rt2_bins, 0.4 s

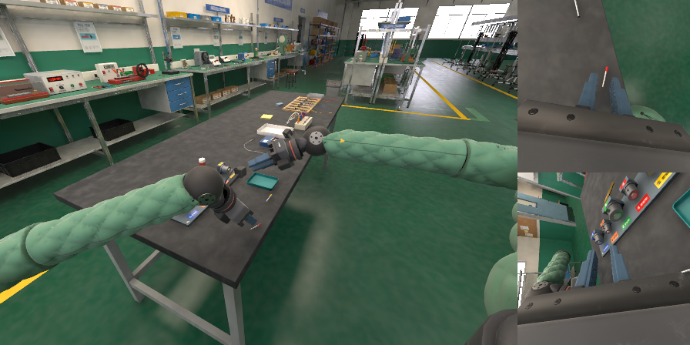R 697 -256 146, 39 82 -43, 33 -56 -77, 21. L 577 -192 48, 16 -55 -82, -96 -27 0, 21. Camera 143 -40 493, 78 -33 -53, -39 -92 0

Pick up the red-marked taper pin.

0 129 124 128 135 134 126 206 127 127 121 129 130 125 206
